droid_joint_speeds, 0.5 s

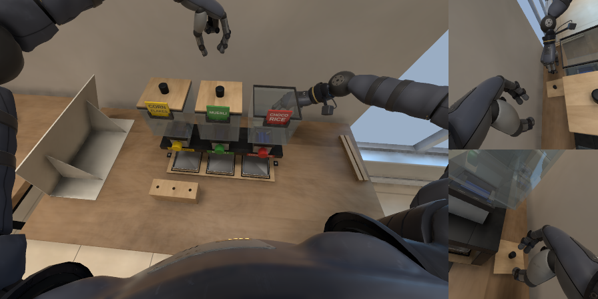R joints 86 68 -107 90 126 -39 -58, 535 -320 898, 4 7 -100, 53 85 8, 36, tips 15 21 124, 24 72 125, 6 72 125, -10 40 66, -21 39 59. L joints 106 12 -92 62 119 -65 -26, 605 -58 1156, -1 -1 -100, -27 96 0, 34, tips 15 -22 125, 24 -72 126, 7 -71 125, -10 -41 66, -22 -40 59. Torso joints 709. Base. Camera 118 -11 1406, 52 -8 -85, -16 -99 0

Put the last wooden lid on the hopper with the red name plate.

[-0.34, -0.66, 0.21, -0.87, 0.21, -0.45, -0.75, 0.63, 0.000, 0.000, 0.000, 0.000, 0.000, 0.000, 0.000, 0.000, 0.000, 0.000, 0.000, 0.000, 0.000, 0.000, 0.000, 0.00, 0.00, 0.00, 0.00, 0.00, 0.00, 0.00, 0.64, 0.000, 0.000, 0.000, 0.000, 0.000, 0.000, 0.000, 0.000, 0.000, 0.000, 0.000, 0.000, 0.000, 0.000, 0.000, 0.000, 0.000, 0.000, 0.000]
